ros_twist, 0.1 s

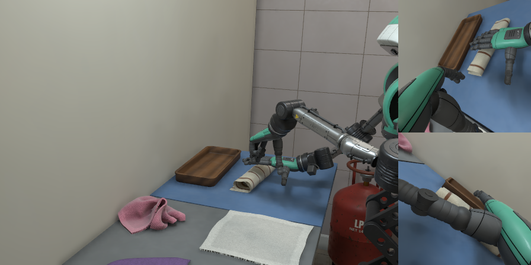R 490 60 9, 52 2 -86, 86 5 52, 96, tips 123 8 35, 26 143 97, 4 153 102, -18 145 98, -40 122 86. L 444 248 144, 0 0 -100, -78 63 0, 96, tips 15 12 123, 23 -106 124, 7 -106 125, -10 -40 66, -21 -39 59. Base. Camera 168 1478 584, 36 -89 -26, -92 -38 2

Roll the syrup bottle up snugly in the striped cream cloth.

right_twist: {linear: {x: -0.024, y: 0.002, z: -0.032}, angular: {x: 0.01, y: 0.02, z: 0.01}}
right_gripper: {position: 0.096}
right_thumb: {thumb_x: 0.000, thumb_y: 0.000, thumb_z: 0.000}
right_index: {index_x: 0.000, index_y: 0.000, index_z: 0.000}
right_middle: {middle_x: 0.000, middle_y: 0.000, middle_z: 0.000}
right_ring: {ring_x: 0.000, ring_y: 0.000, ring_z: 0.000}
right_little: {little_x: 0.000, little_y: 0.000, little_z: 0.000}
left_twist: {linear: {x: 0.000, y: 0.000, z: 0.000}, angular: {x: 0.00, y: 0.00, z: 0.00}}
left_gripper: {position: 0.096}
left_thumb: {thumb_x: 0.000, thumb_y: 0.000, thumb_z: 0.000}
left_index: {index_x: 0.000, index_y: 0.000, index_z: 0.000}
left_middle: {middle_x: 0.000, middle_y: 0.000, middle_z: 0.000}
left_ring: {ring_x: 0.000, ring_y: 0.000, ring_z: 0.000}
left_little: {little_x: 0.000, little_y: 0.000, little_z: 0.000}
cmd_vel: {linear: {x: 0.000, y: 0.000}, angular: {z: 0.00}}
